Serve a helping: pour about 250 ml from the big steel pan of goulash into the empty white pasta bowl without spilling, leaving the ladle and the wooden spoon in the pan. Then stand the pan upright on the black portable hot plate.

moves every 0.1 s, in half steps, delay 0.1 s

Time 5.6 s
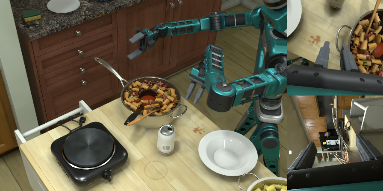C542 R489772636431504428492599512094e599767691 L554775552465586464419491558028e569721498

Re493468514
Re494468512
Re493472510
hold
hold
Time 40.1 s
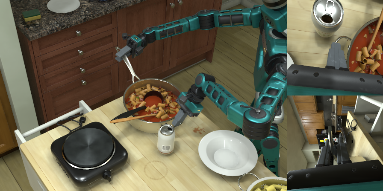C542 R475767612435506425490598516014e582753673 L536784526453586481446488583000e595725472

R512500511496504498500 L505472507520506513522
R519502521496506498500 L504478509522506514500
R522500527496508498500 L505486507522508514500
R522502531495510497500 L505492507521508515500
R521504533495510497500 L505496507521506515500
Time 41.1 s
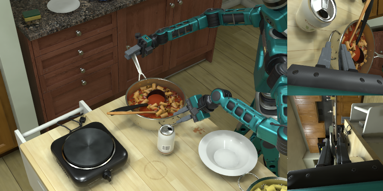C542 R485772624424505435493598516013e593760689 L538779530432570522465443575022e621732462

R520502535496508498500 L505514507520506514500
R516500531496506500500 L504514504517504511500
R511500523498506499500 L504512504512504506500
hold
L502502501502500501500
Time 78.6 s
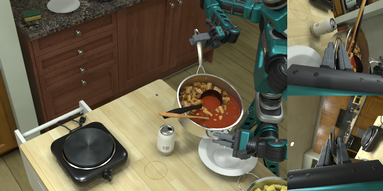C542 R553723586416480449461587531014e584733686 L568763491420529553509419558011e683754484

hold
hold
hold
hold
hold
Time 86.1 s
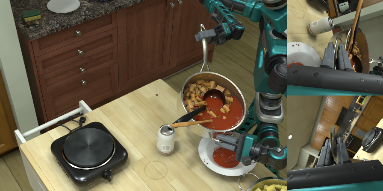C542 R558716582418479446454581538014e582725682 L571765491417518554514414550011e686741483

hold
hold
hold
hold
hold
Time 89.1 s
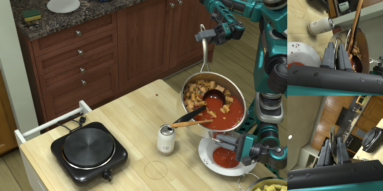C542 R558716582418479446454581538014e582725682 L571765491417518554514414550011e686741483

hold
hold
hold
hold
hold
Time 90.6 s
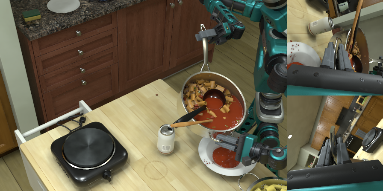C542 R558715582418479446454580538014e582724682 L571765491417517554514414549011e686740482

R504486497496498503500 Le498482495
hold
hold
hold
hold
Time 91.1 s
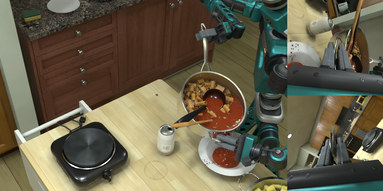C542 R558715581419479446454580539014e582723682 L571765491417516554514414548011e686738482

hold
R504488497496498503500e496504498 Le497494496
Re497498496 Le497492496
R504486496496498503500 L502490510504502502500e496488496
R504484496 Le498482495
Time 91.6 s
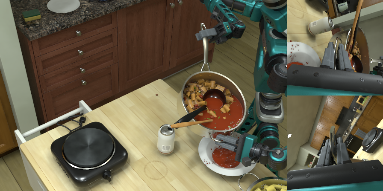C542 R558714581419479446454579539014e582723682 L571766491417516554515414548011e685737481

R504486496496498503500 L503488508504502502500
R504486497
R504488497496498503500
R503490499
hold
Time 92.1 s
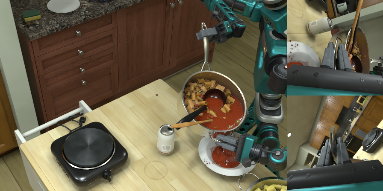C542 R558713580419479445453579540014e582721681 L571766491417515554515413547011e685735481

hold
hold
R503490499
hold
R504488497
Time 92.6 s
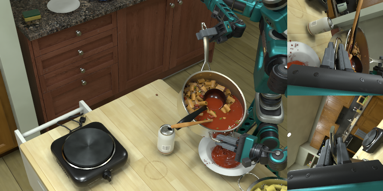C542 R558713580419479445453579540014e582721681 L571766491417515554515413547011e685735481

R504486497496498503500 L502490510504502502500
R504486497
hold
hold
hold
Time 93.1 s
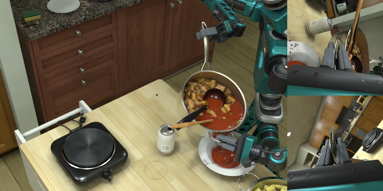C542 R558712580419480445453578541014e582721681 L571766492417514554515413546011e685736481

hold
hold
R502488496496498503500
L503488508504502502500
R504486496
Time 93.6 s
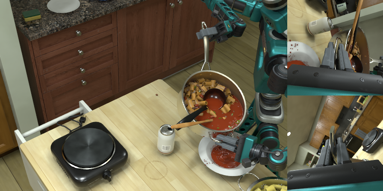C542 R558712580419480445452578541014e582720681 L571766491417514554515413546011e685736481

R504484496496500503500 L502488510504502502500e499488497
Le496484496
R502488496496498503500
Le499488497
hold
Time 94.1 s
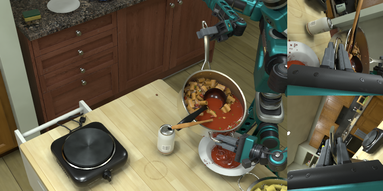C542 R558711579419480445452577542014e582719680 L571766491417513554516412545011e684735480

hold
hold
hold
hold
R504488497496498503500 L502488510504502502500
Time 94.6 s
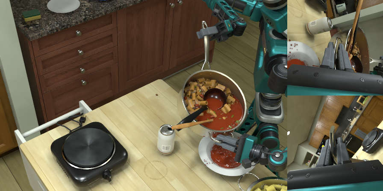C542 R558711579419480445452577542014e582719680 L571766491417513554515412545011e684734480

hold
R504486496496498503500
R504486496 L503488508504502502500
R504486496496498503500
R503486495 L502490510504502502500
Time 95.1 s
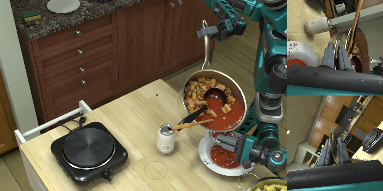C542 R559710578419480444452577543014e582718680 L571766491417512554516412544011e684734480

hold
R503490499 L502488510
hold
hold
hold
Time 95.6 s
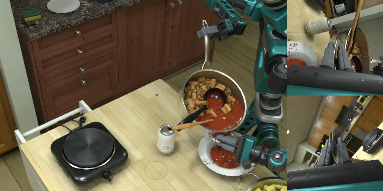C542 R559709578419480444452576543014e582717679 L571766491417512554516411543011e684735480

hold
hold
R503490499496500503500
hold
hold
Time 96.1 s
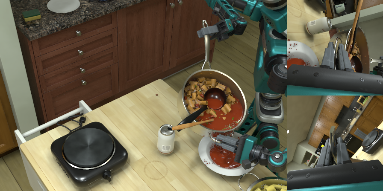C542 R559709578419481444452576544014e582717679 L571766492417512554516411543011e684735480

hold
R503490499
hold
hold
hold
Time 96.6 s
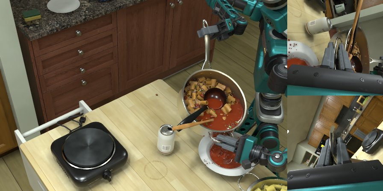C542 R559709578419481444452576544014e582717679 L571766492417512554516411543011e684735480

hold
hold
R502494501495498502500
R501498503493498501500 L503486508500502500500
R500504509489498499500 L501486507498502499500
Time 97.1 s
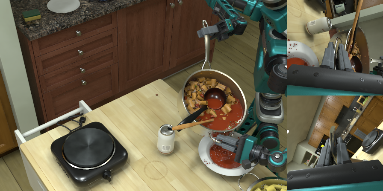C542 R559710578419481444452576543014e582717679 L571766491417512554516411543011e684735480

R499510511487500498500 L500484509496502500500
R497516514487500498500 L500484509492502498500
R496520516486498497500 L500482509490502497500
R495522518484498496500 L500482509491504495500
R496524516486500497500e503536508 L500482509491504495500
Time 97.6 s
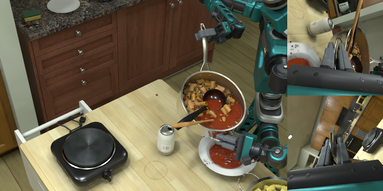C542 R557715582418479447455581537014e582724682 L571764491418519553513415550011e684731480

R498520513487500498500e502528510 L503484508492502498500
R500514509487498498500e503526508 L503484508494502499500
R501508507489498499500
R501504503 L503488508498502499500
hold
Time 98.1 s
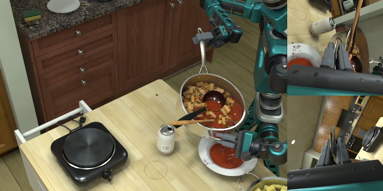C542 R556722585417477449457585532014e583731685 L570763491419525552511418556011e683726479

hold
L502490510
R504492500495498502500
hold
hold
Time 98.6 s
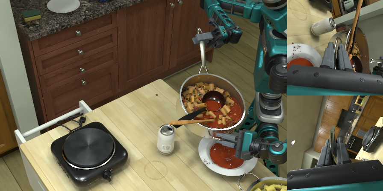C542 R556722586417477449458585531014e583732685 L570763491419525552511418557011e683725479

R504490497
hold
L503490508
hold
hold
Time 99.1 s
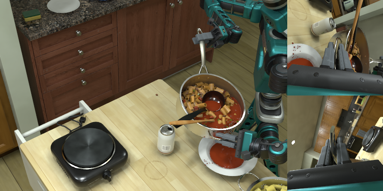C542 R556722586417478449458585531014e583732685 L570763491419525552511418557011e683725479

hold
hold
hold
hold
hold
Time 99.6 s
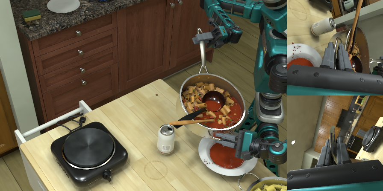C542 R556722586417478449458585531014e583732685 L570763491419525552511418557011e683725479

hold
hold
hold
hold
hold
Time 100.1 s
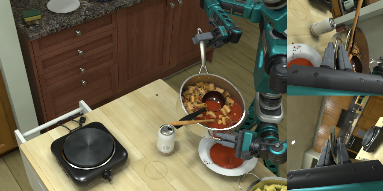C542 R556722586417478449458585531014e583732685 L570763491419525552511418557011e683725479

hold
hold
hold
hold
hold
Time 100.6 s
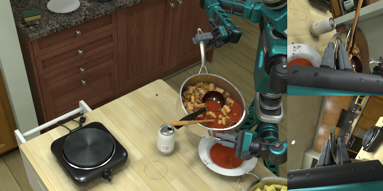C542 R556722586417478449458585531014e583732685 L570763491419525552511418557011e683725479

hold
hold
hold
hold
hold
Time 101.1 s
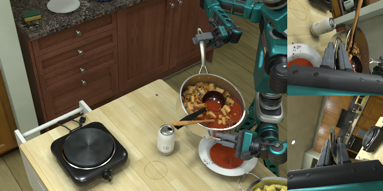C542 R556722586417478449458585531014e583732685 L570763491419525552511418557011e683725479

hold
hold
hold
hold
hold
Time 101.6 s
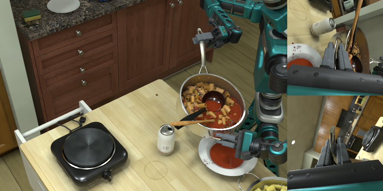C542 R556722586417478449458585531014e583732685 L570763491419525552511418557011e683725479

hold
hold
hold
hold
hold
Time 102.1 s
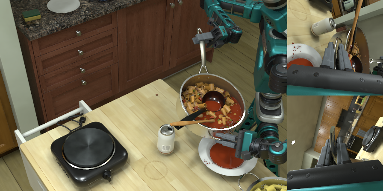C542 R556722586417478449458585531014e583732685 L570763491419525552511418557011e683725479

hold
hold
hold
hold
hold
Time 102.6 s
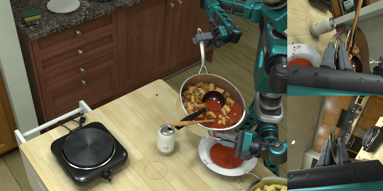C542 R556722586417478449458585531014e583732685 L570763491419525552511418557011e683725479

hold
hold
hold
hold
hold
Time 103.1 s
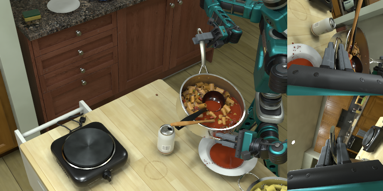C542 R556722586417478449458585531014e583732685 L570763491419525552511418557011e683725479

hold
hold
hold
hold
hold
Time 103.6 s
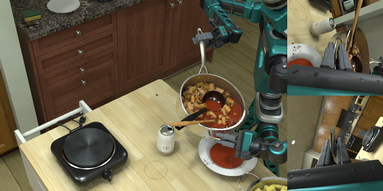C542 R556722586417478449458585531014e583732685 L570763491419525552511418557011e683725479

hold
hold
hold
hold
hold
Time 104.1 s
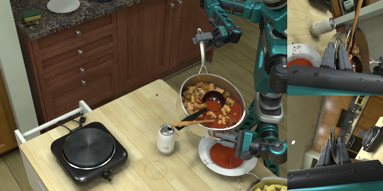C542 R556722586417478449458585531014e583732685 L570763491419525552511418557011e683725479

hold
hold
hold
hold
hold
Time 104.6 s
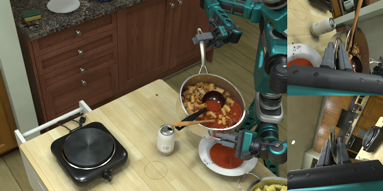C542 R556722586417478449458585531014e583732685 L570763491419525552511418557011e683725479

hold
hold
hold
hold
hold
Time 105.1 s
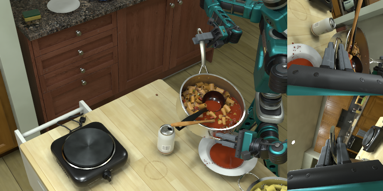C542 R556722586417478449458585531014e583732685 L570763491419525552511418557011e683725479

R504490497
R504486496496498503500 L503490508504502502500
R505482494498498504500 L504492509505502503500
R506478492500498504500 L504494509507502504500
R508474488502498505500 L504494509507502504500
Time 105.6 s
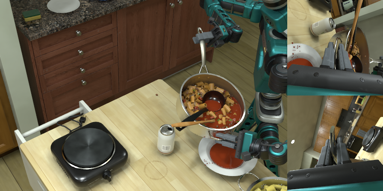C542 R556721585417478449457584533014e583731685 L570764491418524553512418555011e683726479

R509470487504498506500 L504494509510502503500
R508468484504496506500 L504494509512502504500
R508468484504496506500 L502494510511502505500
R510468485504498504500 L502494510509500505500
R510470485503498504500 L504494511509500505500
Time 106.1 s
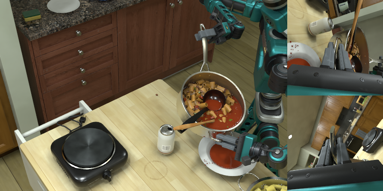C542 R557715582418479446454580538014e582724682 L571765491418517554514414549011e684731480

R509474487502496505500 L504492509509502505500
R506478488500496504500 L504492509507502504500
R505482491498498504500
R504486496 L502490510504502502500
R504488497496498503500
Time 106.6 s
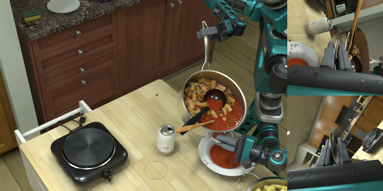C542 R559711579419480445452577542014e582719680 L571766491417513554516412545011e684734480

hold
hold
hold
hold
hold
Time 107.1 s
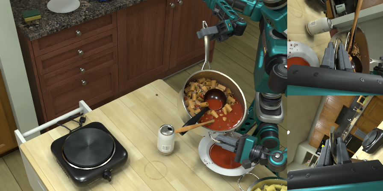C542 R559711579419480444452577542014e582719680 L571766491417512554516412545011e684734480

hold
R504490497
L502488510504502502500
R502490496
hold
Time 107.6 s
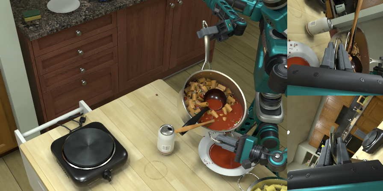C542 R559710578419480444452577543014e582719680 L571766491417512554516412544011e684734480

R504490497
hold
hold
hold
hold
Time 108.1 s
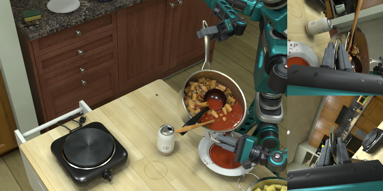C542 R559710578419480444452577543014e582718680 L571766491417512554516412544011e684735480

R502494501 L502488510500502500500
R501498503
R501504507491500500500e498512504 L502486510498504499500
R499510511487500498500 L500484509495504497500
R497514514487500498500 L500482509492502498500
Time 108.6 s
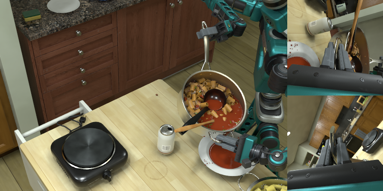C542 R558712580419480445453578541014e582719680 L571766491417514554515412546011e684733480

R496518516486500497500 L502482510492502498500
R496520516486498497500 L502482510493504496500
R497520514486498497500 L501482507493504496500
R498516513487500498500 L501482507492502498500
R498512508487500498500 L501484507494502499500
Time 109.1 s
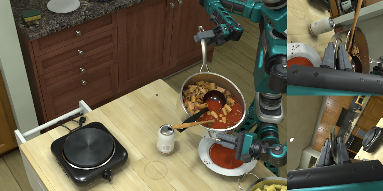C542 R557719584418478448456583534014e583728684 L571764491418523553512417554011e683728479

R500506504
R501502503493498501500 L503488508498502499500
hold
hold
hold
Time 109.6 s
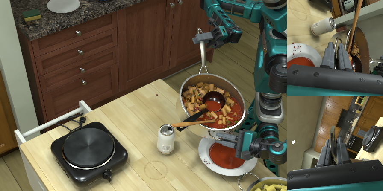C542 R556722586417477449458585531014e583732685 L570763491419526552511419557011e683725479

hold
hold
hold
hold
hold
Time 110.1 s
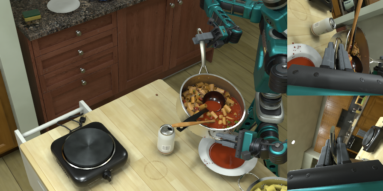C542 R556722585417478449458585531014e583732685 L570763491419525552511419557011e683725479

hold
hold
hold
hold
hold
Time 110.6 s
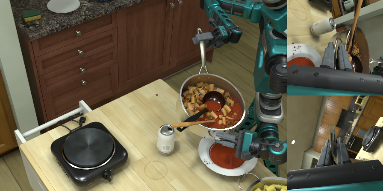C542 R556722585417478449458585531014e583732685 L570763491419525552511419557011e683725479

hold
hold
hold
hold
hold
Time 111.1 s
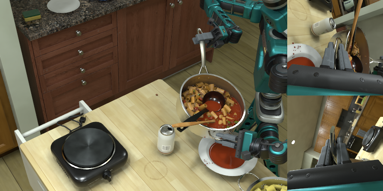C542 R556722585417478449458585531014e583732685 L570763491419525552511419557011e683725479

hold
hold
hold
hold
hold
